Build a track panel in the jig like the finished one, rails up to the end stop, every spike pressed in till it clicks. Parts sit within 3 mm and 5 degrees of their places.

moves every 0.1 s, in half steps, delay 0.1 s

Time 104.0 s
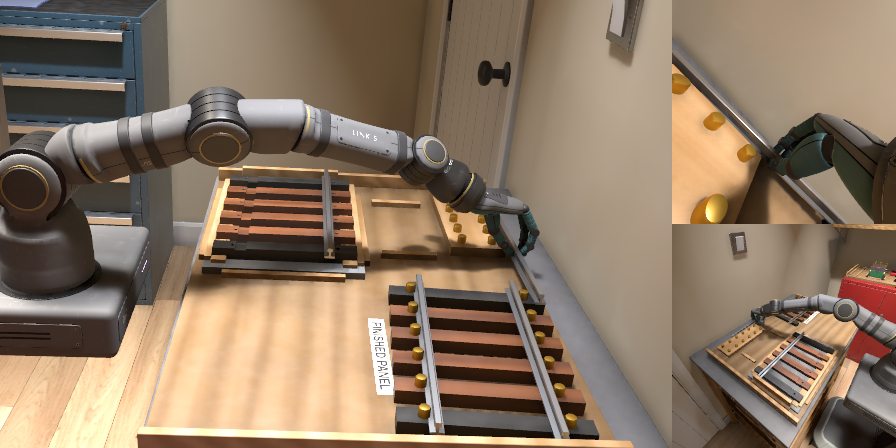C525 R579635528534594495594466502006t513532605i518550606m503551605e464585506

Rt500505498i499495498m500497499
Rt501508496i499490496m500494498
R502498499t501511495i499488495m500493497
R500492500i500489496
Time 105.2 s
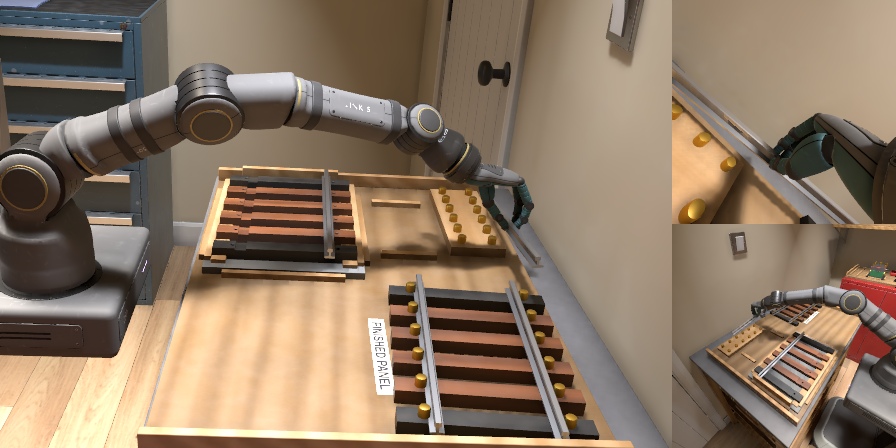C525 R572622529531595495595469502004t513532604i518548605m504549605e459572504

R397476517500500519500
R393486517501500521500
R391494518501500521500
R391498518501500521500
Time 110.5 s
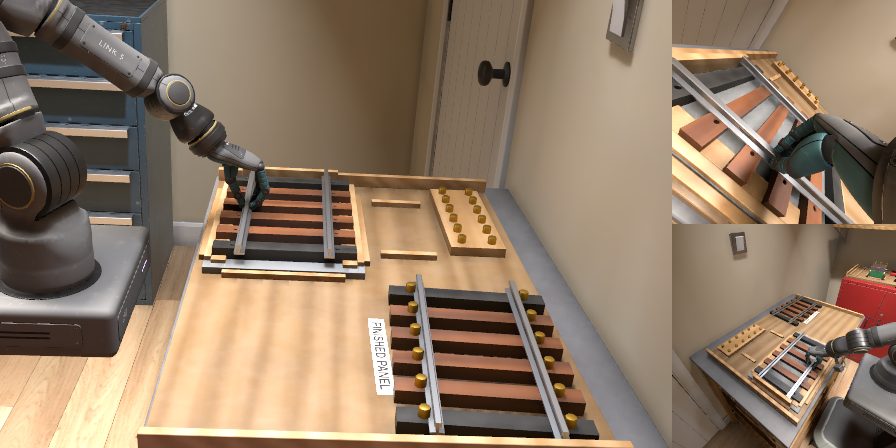C525 R470631551507600506600492503003t512533604i517548606m504549605e378546519

hold
Rt502509497i500493498m500497499
R500500500t501503499i500498499m500499499
Rt500499500i500501500m500501500
Rt500499500i500501500m500501500
R502498499t500498500i500502500m500502500
Rt500497500i500502500m500502500
Rt500493500i500505500m500506500
Rt500489500i500508500m500509500
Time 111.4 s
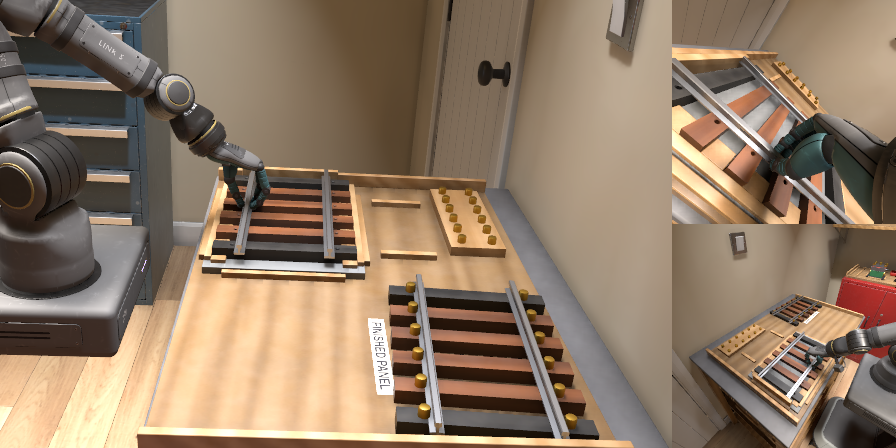C525 R470631551507600506600493503011t512529605i517552606m504553605e378546519

Rt501491500m500507500
Rm500503500
hold
hold
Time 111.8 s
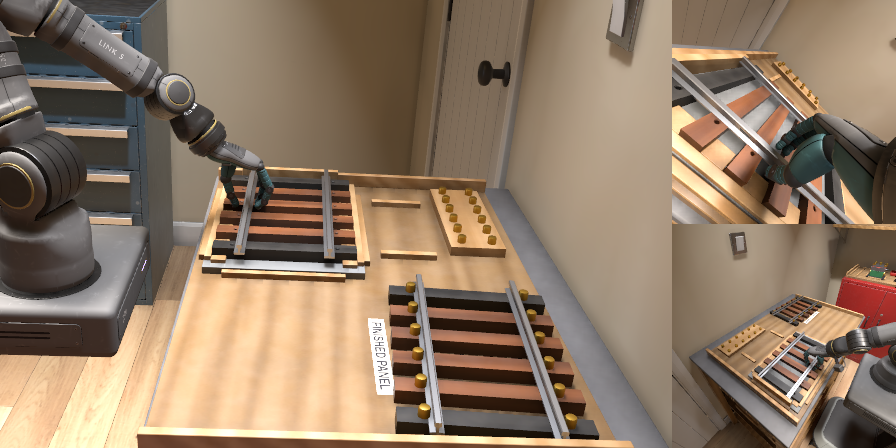C525 R470631551507600506600493503026t513520605i517559606m504559605e378546519

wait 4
R502482496
R501464497
R502454499
R502458499
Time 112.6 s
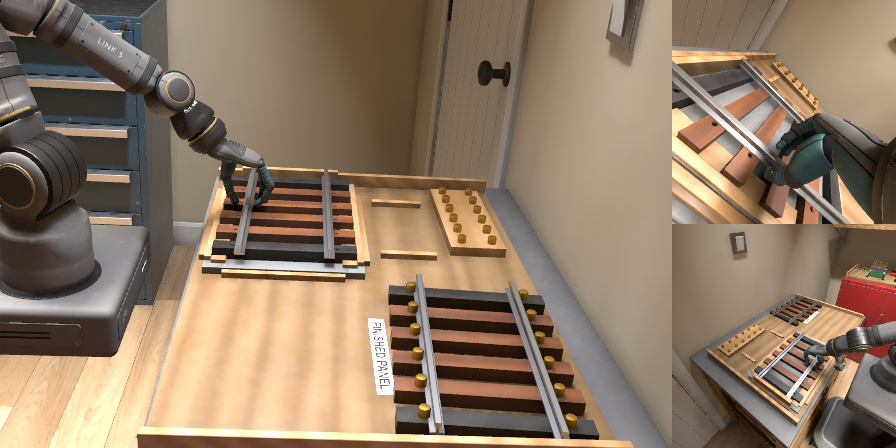C525 R470626551507600506600493503026t513520605i517559606m504559605e376546517

R502472499
hold
hold
hold
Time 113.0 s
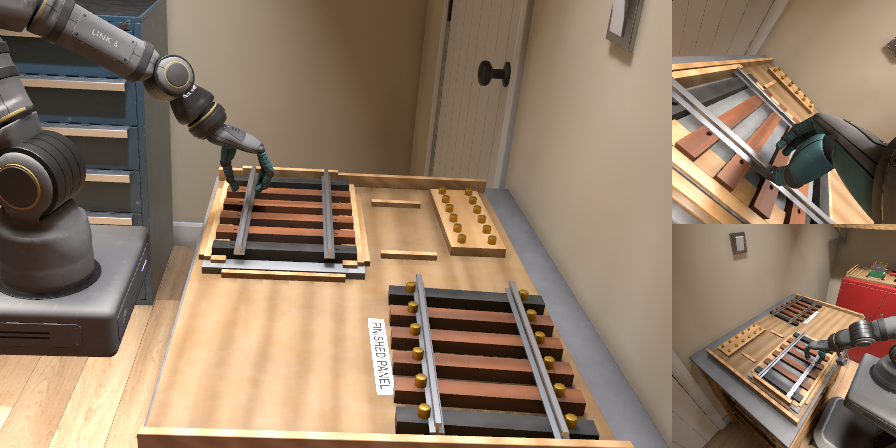C525 R470623551507600506600493503026t513520605i517559606m504559605e375546515

R502498499
hold
Rt500499500i500501500
Rt500493501i500509501m500494497
Rt500482501i498520501m500482482
Rt500474500i496526499m501480468
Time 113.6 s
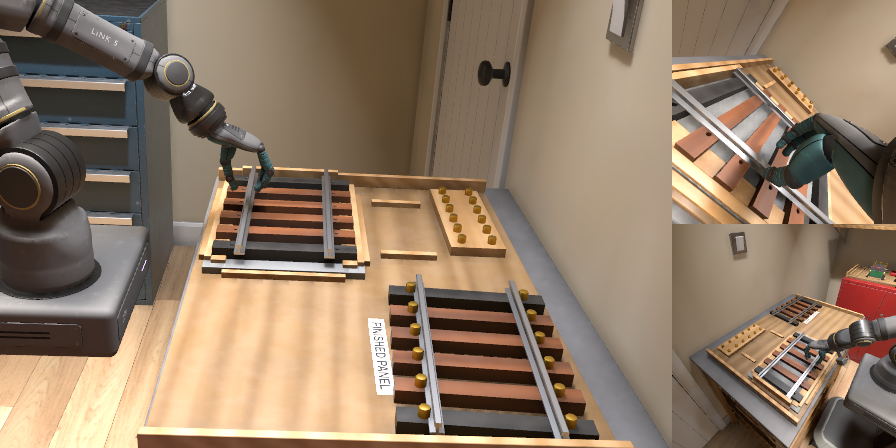C525 R470623551507600506600493503037t513510606i517572607m502546595e375546515

Rt500476498i496522497m502485464
Rm502494477
Rm500498487
Rt500497499
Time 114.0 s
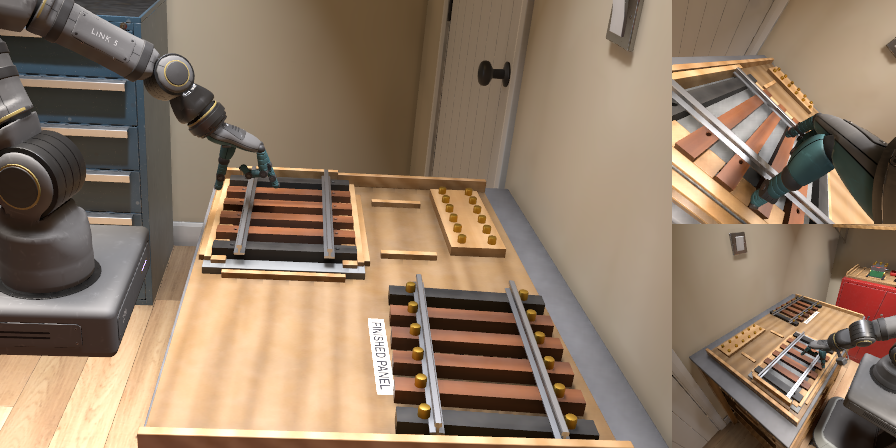C525 R470623551507600506600493503059t513491604i513588604m505537566e375546515

Rm500500497
B500503500
B500512499
B500526499
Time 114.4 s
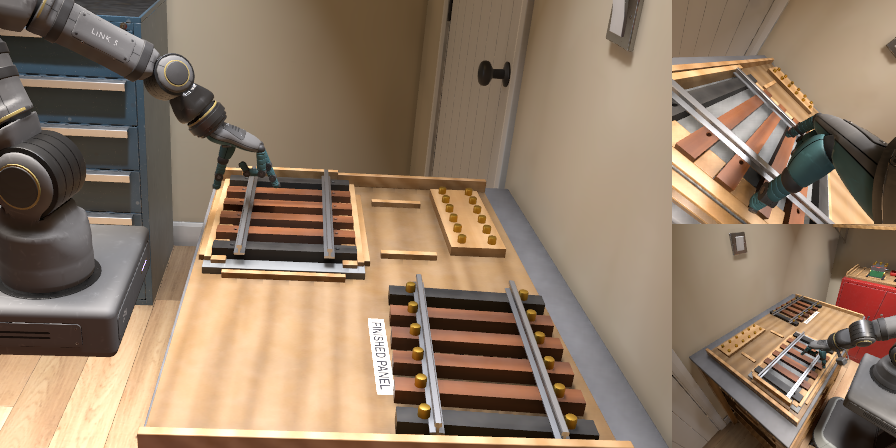C525 R470623552507600506600493502060t513490603i513588604m505536563e375546517

B500539499
B500550499
B500558498
B500563498
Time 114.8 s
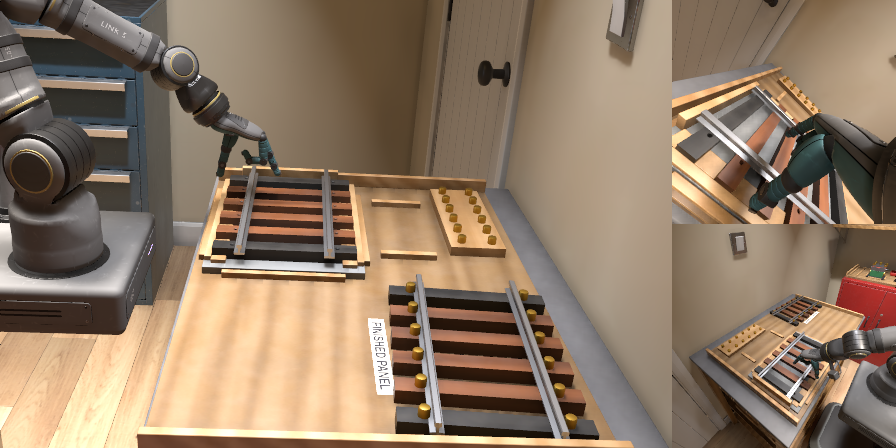C525 R469623571507600506600493502060t513489603i513588604m505536563e374546537

B500565498
B500564498
B500559498
B500551498
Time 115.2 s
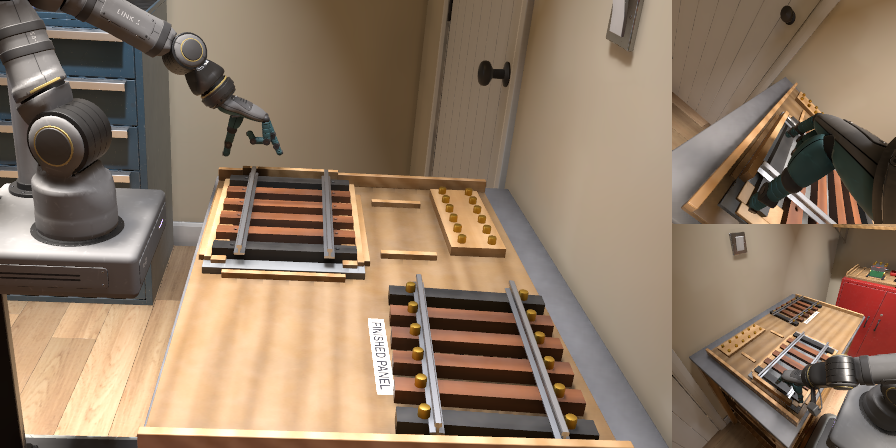C525 R468623601507600506600493502060t513489603i513588604m505536563e373546563

B500541499
B500529499
B500515500
hold
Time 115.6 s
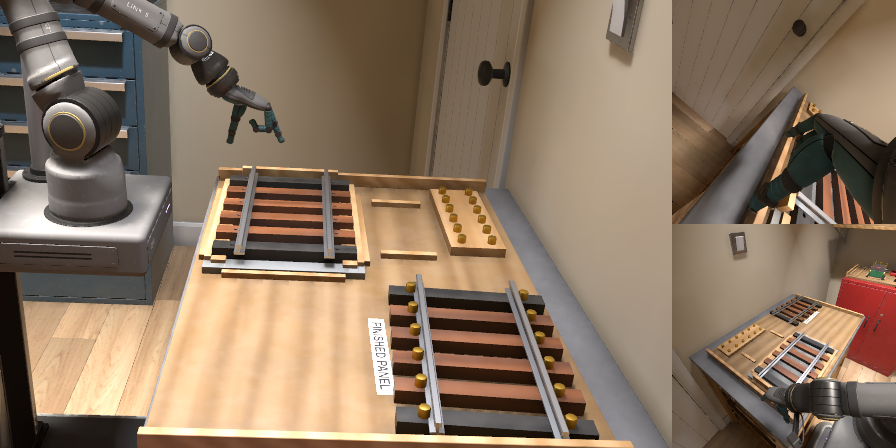C525 R468623611507600506600493501060t513489603i513588604m505536563e373546576

hold
hold
hold
hold
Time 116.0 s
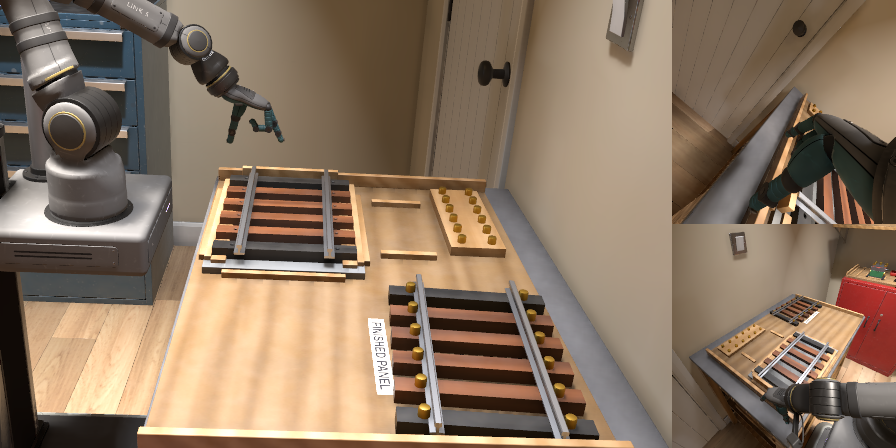C525 R468623611507600506600493501060t513489603i513588604m505536563e373546576

hold
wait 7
R523496495498496501500t500508501i499497501
R547494489497490502500t500513501i499491501
R585488482494484501500t500516501i500488501
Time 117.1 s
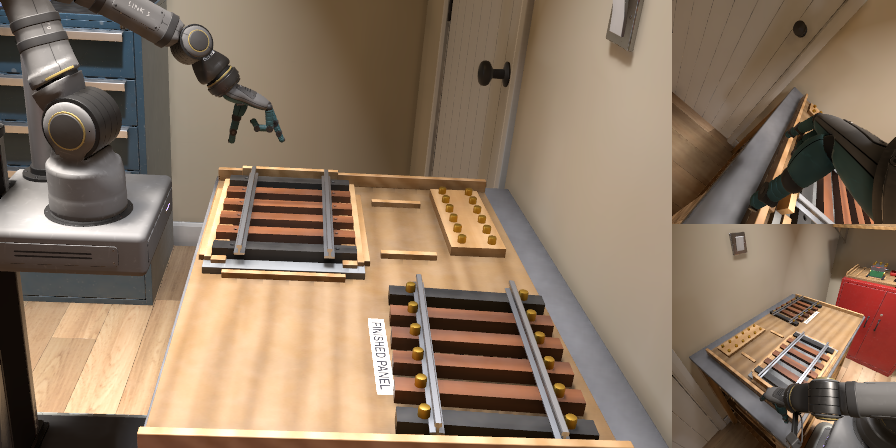C525 R471622610507600505600493503052t513496604i513585605m505536563e376545576

R612486475492478503500t500513500i500488500
R633482471491476501500t500513500i500490500
R642482468491474501500t500514500i500489500
R649482466491472501500t500507500i500488500
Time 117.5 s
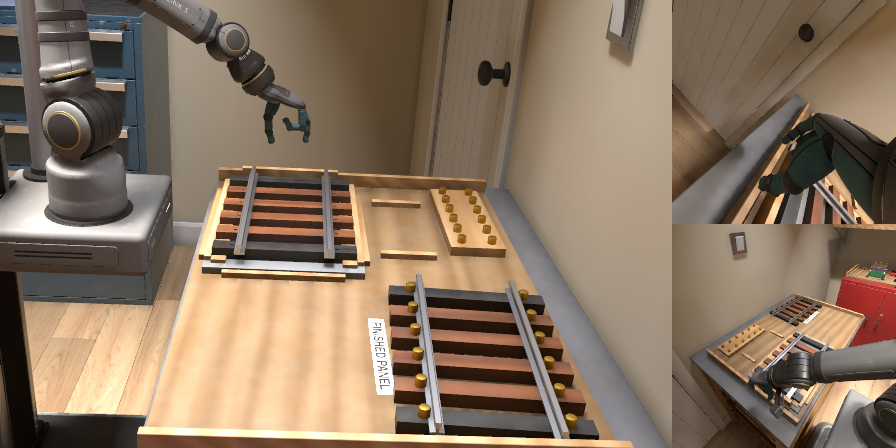C525 R492619606505600501598495518026t513514605i513568606m505536563e397540572

R649484466490472499500t500504500i500489500
R650486465490472499500t500502500i500495500
R648488464489472497500t500502500i500496500
R649488466489472497500t500503500
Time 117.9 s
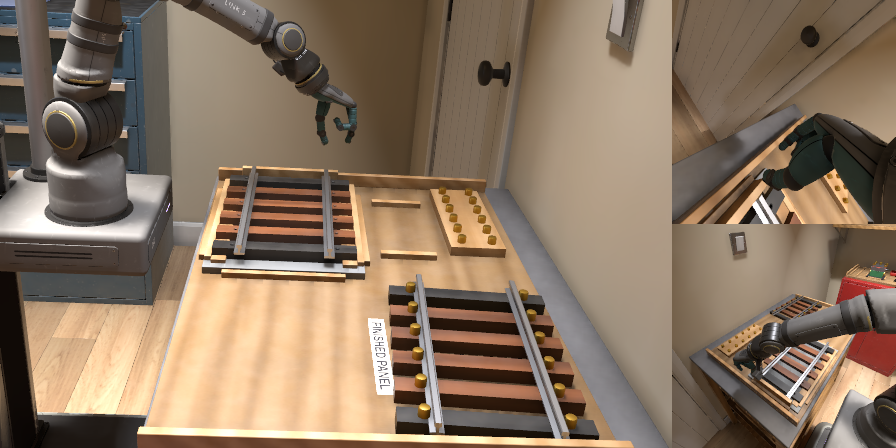C525 R516617600505600496594497534019t513517605i513560606m505536563e421543561

R647492467489470497500t500501500i500497500
R647496467489470497500t500506499i500493499m500500498
R647504467489472497500t500501500i500498500m500500499
R642520468491472496500t500501500i500501500
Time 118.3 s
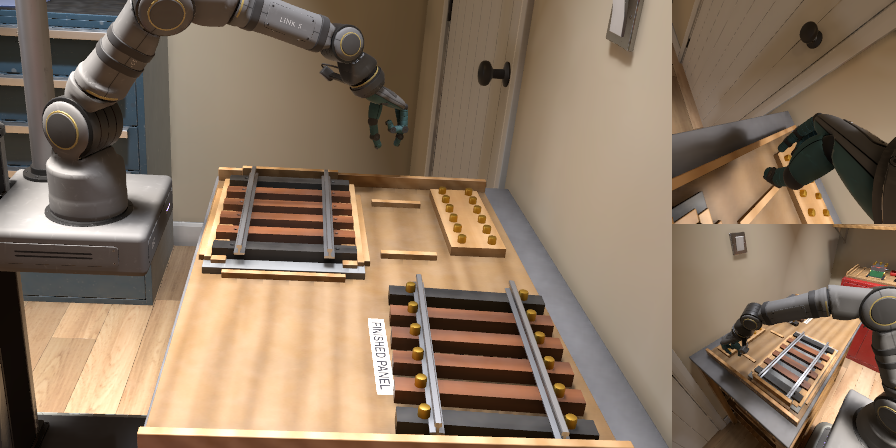C525 R537616596506599491588499547013t513520604i513556605m505536562e442555555

R631540472491474496500m500500501
R604560478493480497500
R571572486493486497500
R540566492
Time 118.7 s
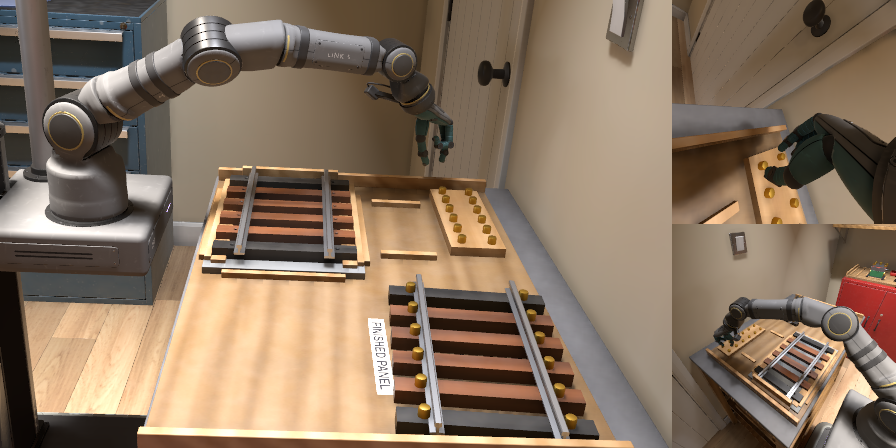C525 R556626591508599487582501558015t513520604i513559605m505536562e457574556

R517552497
R504530500
R501512502
hold
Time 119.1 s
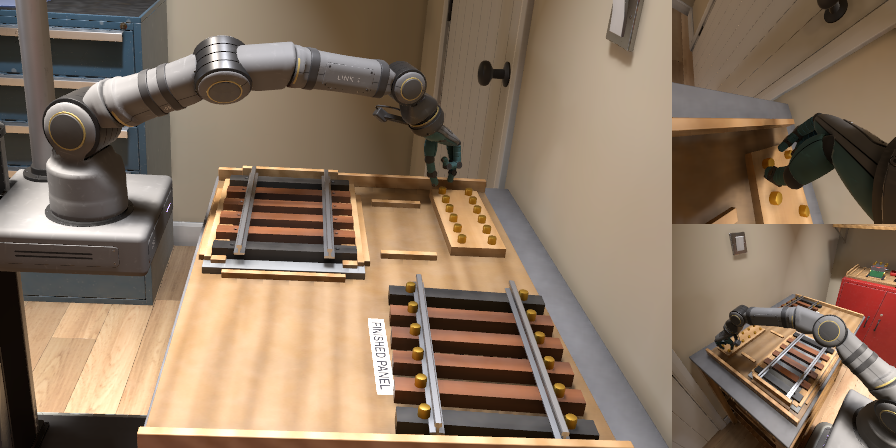C525 R558631591509599487581500559015t513520604i513559605m505536562e459577557

R500500500
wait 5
R498498501
hold
hold
hold
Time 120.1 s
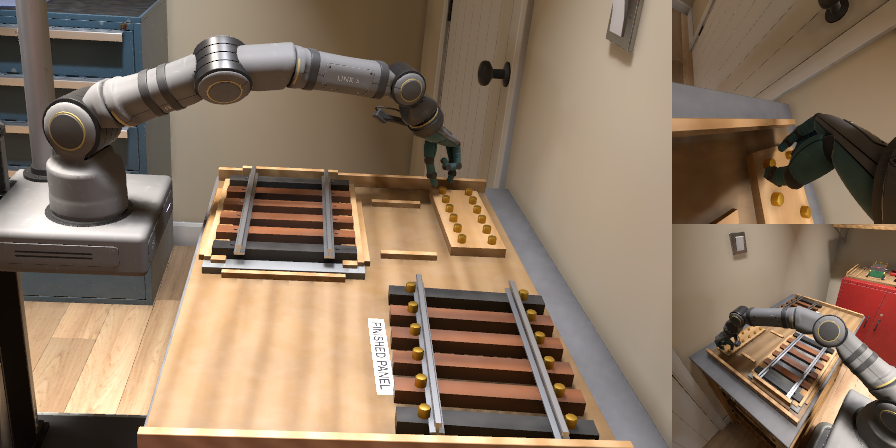C525 R558631591509599487581500559015t513520604i513559605m505536562e459577557

R500500493
R501502490
R501504490
R500502493
hold
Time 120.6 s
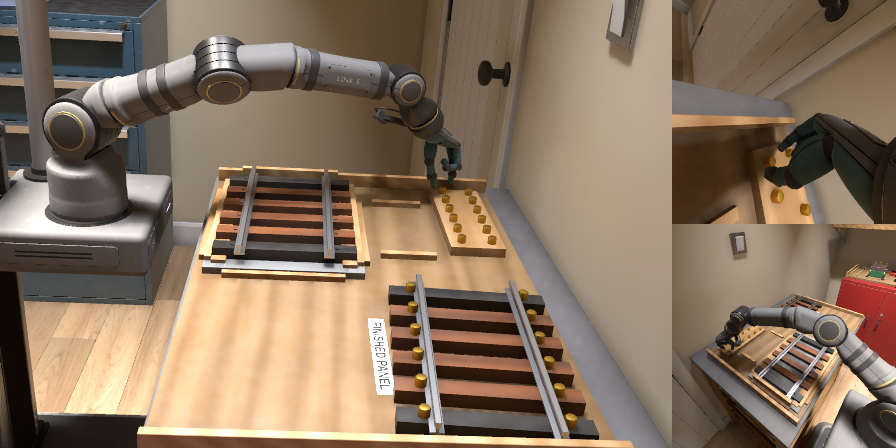C525 R558632590509599487581500559015t513520604i513559605m505536562e459578556

hold
hold
R500510500t500503500i500497500
R500518500t500505500i500495500
R500520500t500505500i500495500
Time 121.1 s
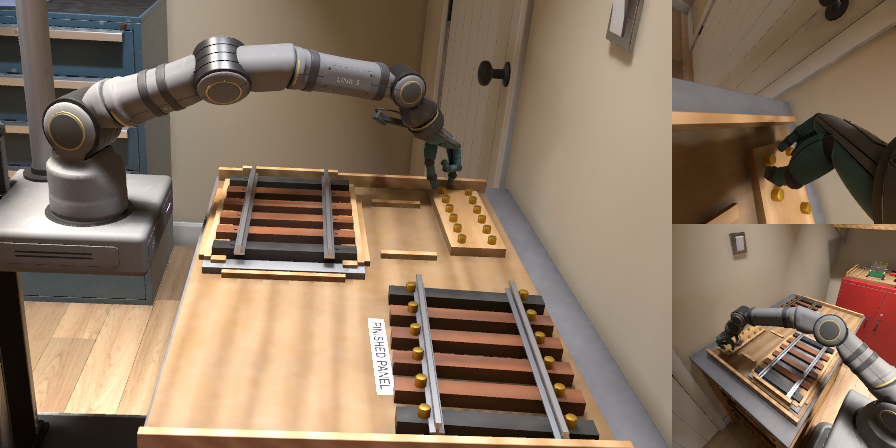C525 R558632590509599487581500559014t513521604i513558606m505536562e459578556

R499512498t500505500i500494500
Rt500504500i500494500
Rt500504500i501494500
Rt500504500i501494500
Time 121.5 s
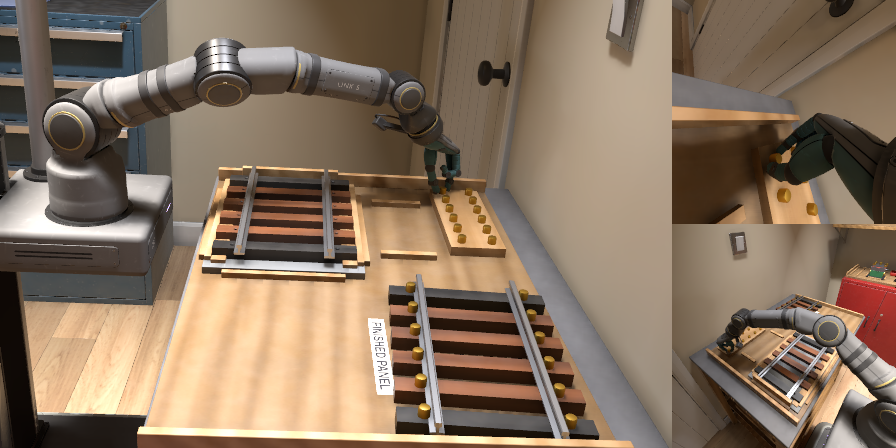C525 R558634590509599487581500559005t513526604i513551606m505536562e459578556

Rt500502500i500499499
Rt500504499i501493498m500500499
R499498498t501509497i502488496m500500497
R500484500t501513495i503484494
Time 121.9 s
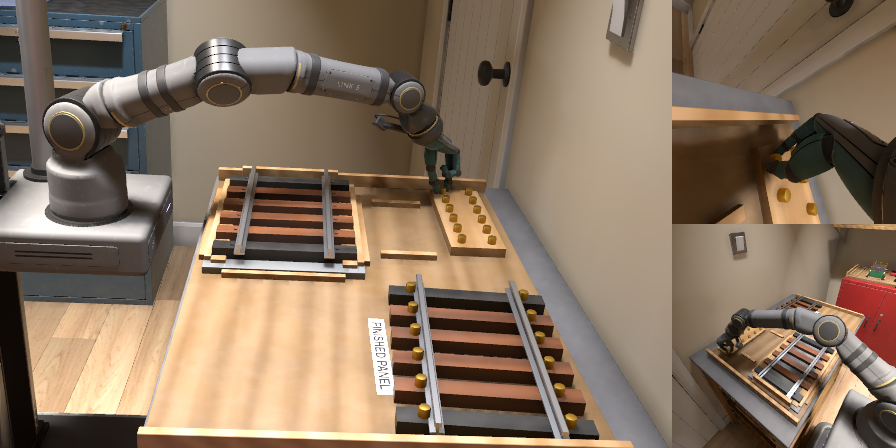C525 R558634590509599487581500559003t513527605i513550606m505537562e459578556

R497466499m500500497
R486438500502496499500t501513496i502484494m500500497
R467420497502490499500
R433420495502480499500t502514496m500500497e450432451
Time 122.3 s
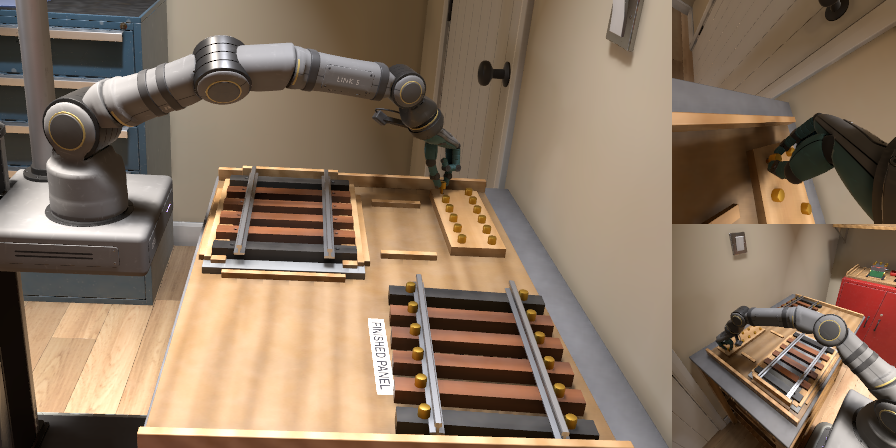C525 R557629590510599487580500559002t513528604i514549606m505537558e457574555

R397434494501472502500i502486495
R368458493499464503500
R354476492498462501500m500500498
R349492493498460501500
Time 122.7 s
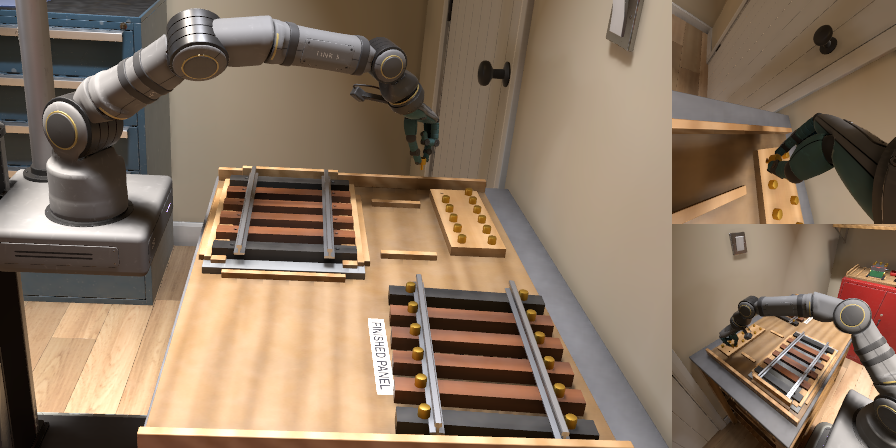C525 R538618589512599489569499573002t513528605i513549606m505537556e444561544

R347498492501460502500
R348502494501458502500t502514495m500501498e400466435
R347502492501458502500e402478434
R349500493499458503500e403490436
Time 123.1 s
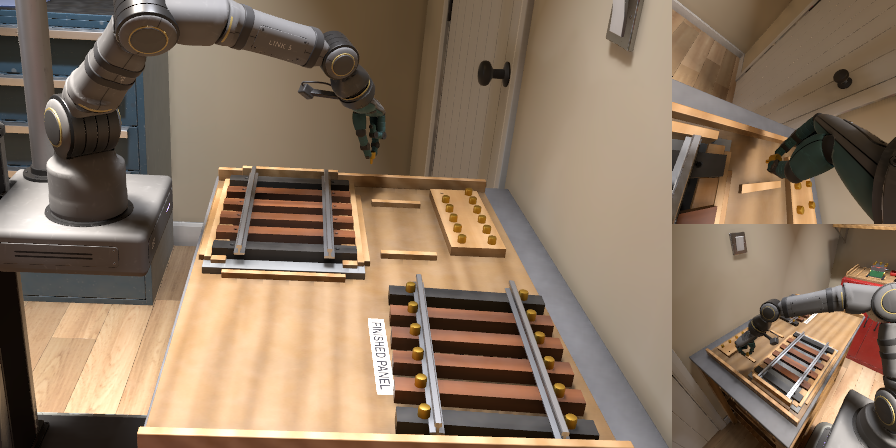C525 R514618588515599492551499586003t513528604i513549606m505538554e428554534

R349500493499458503500
R349500493501458502500
R349500493501458502500
R351502492501458502500
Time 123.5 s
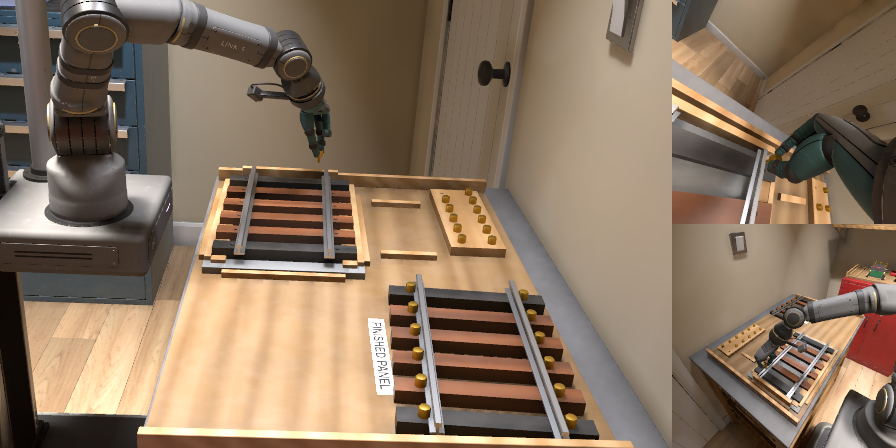C525 R493618587515599495533500594003t513528604i513549606m505538553e412554524

R358508492501460502500
R378520494501466502500
R404532494501474502500
R441538497500484500500
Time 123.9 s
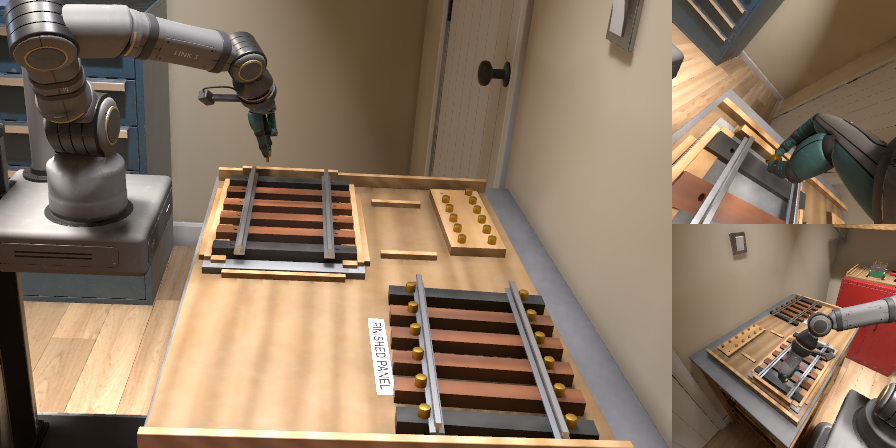C525 R471620586516599498513500599003t513528604i513549606m505538553e399561516

R470536497
R490526499
hold
R500506500499498503500
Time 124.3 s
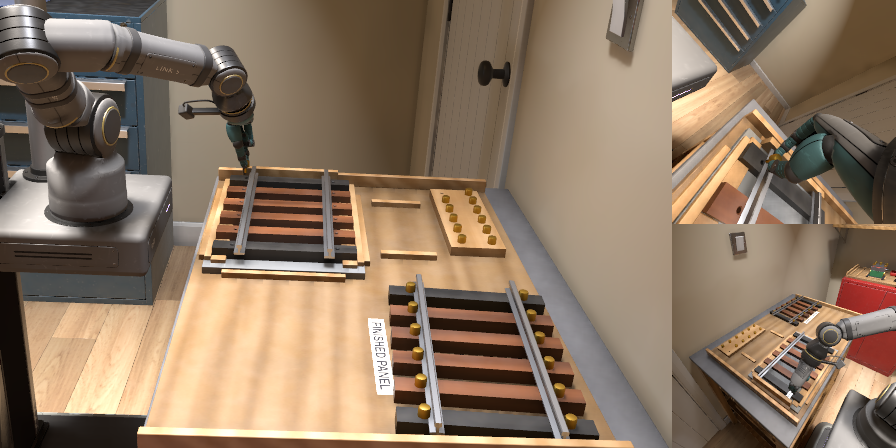C525 R465626586516599499508500600003t513528604i513549606m505538553e398563514

hold
hold
R502498499500500500500
hold
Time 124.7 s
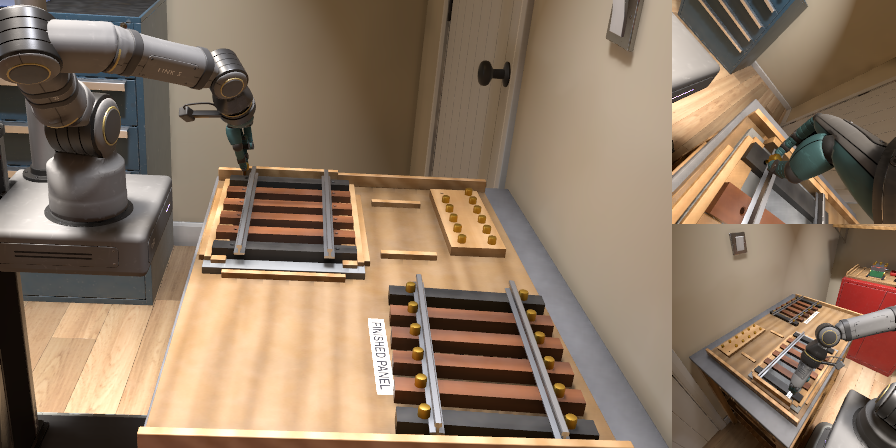C525 R465626586515599499507500600003t513528604i513549606m505538553e398562514

hold
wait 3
R503500501
R503502501
hold
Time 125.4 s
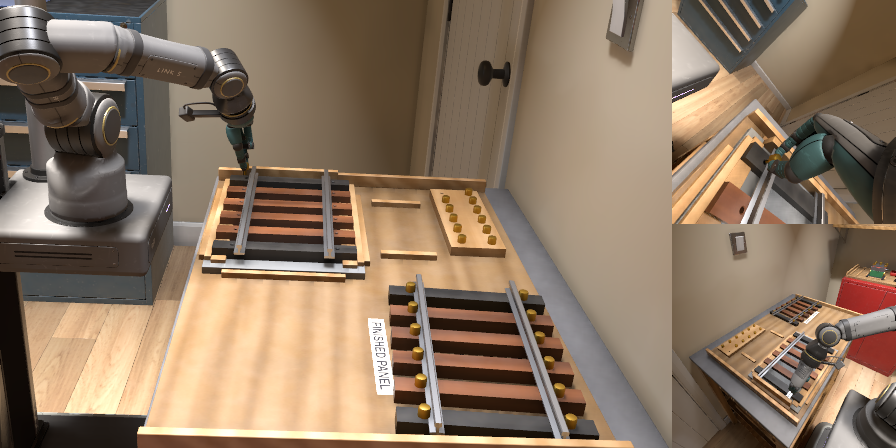C525 R466626586516599499507500600003t513528604i513549606m505538553e398562514

R503500501
hold
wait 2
R500504500t502515495i503484494
R500508500
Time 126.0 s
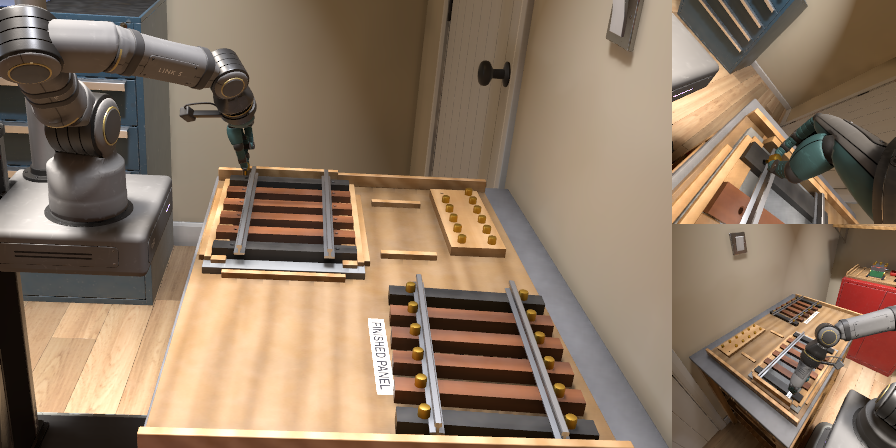C525 R466626586516599499507500600003t513528604i513549606m505538553e399562514

R501510502
R501510502
R501510502
R502508499
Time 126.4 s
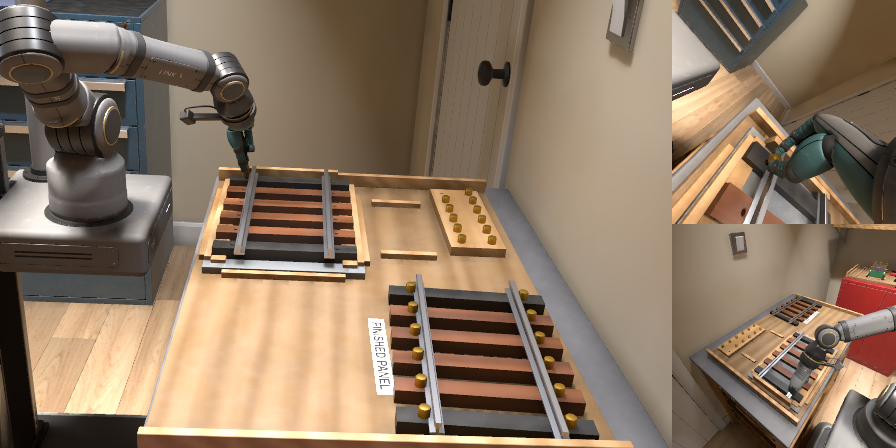C525 R466628586516599499507500600002t513528604i514549606m505538553e399562514

R502510499
R501512497
R501512497
R502512499
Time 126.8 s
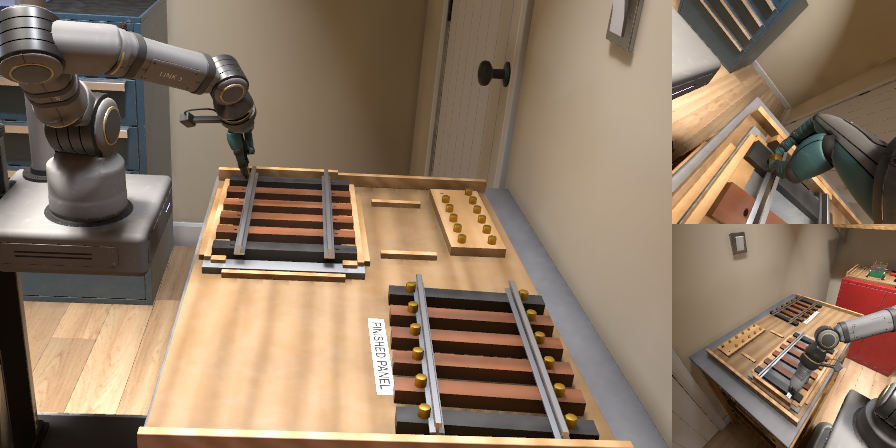C525 R466629586516599499507500600002t513528604i514549606m505538553e399562514

R502512499
hold
Rt504515495
hold
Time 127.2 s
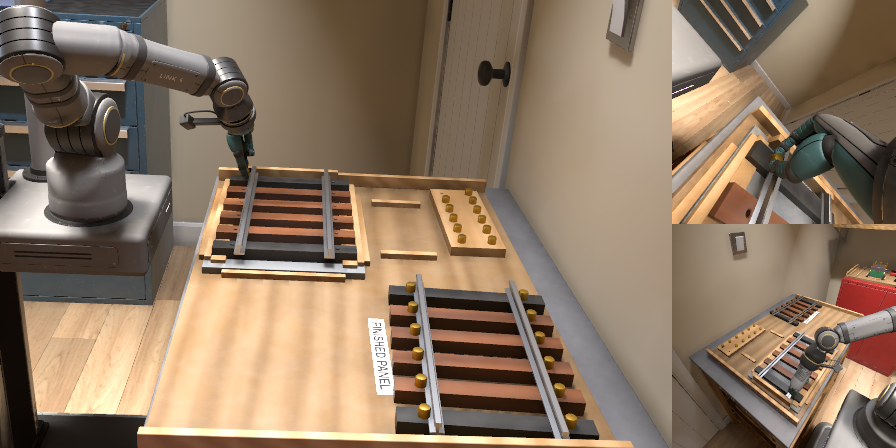C525 R466630586516599499507500600002t513528604i514549606m505538553e400562514

hold
R502504499t502508498i501492497
Rt499500500i500499500
Rt500499500i500501500
R502502499t500498500i500501500
R502494499t500498500i500502500
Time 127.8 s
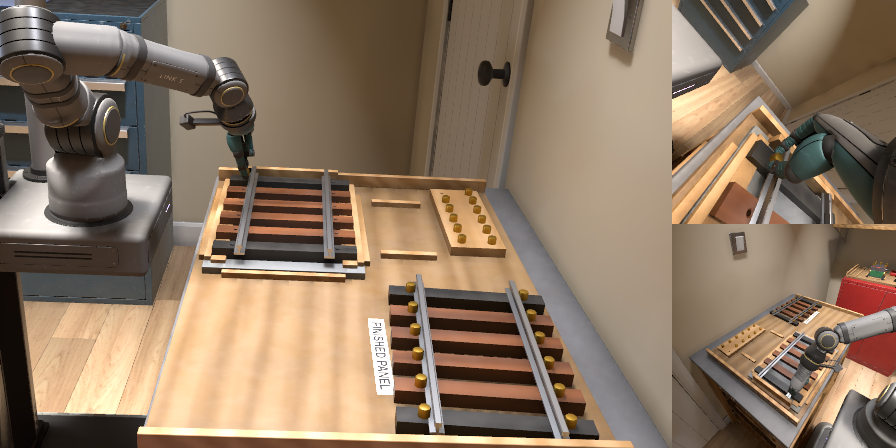C525 R466630586516599499507500600005t513527605i514551606m505538553e400562514

R502486499t500497500i500502500
R504472500t500492500i499510499m500499503
R512460500500504500500t500494500i499508499m500499506
R546460497500512500500t500496500i499506499m500498506
